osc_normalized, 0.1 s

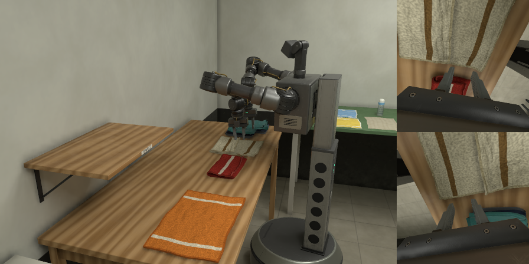R 373 -122 106, -11 -1 -99, 98 13 -11, 40. L 351 111 107, -11 -1 -99, -98 -14 11, 40. Base. Camera -320 1922 765, 44 -84 -31, -89 -46 -2

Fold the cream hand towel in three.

[-0.004, 0.003, 0.000, 0.003, -0.008, 0.000, 0.27, 0.000, 0.000, 0.000, 0.000, 0.000, 0.000, 0.27, -0.120, 0.000, 0.002]
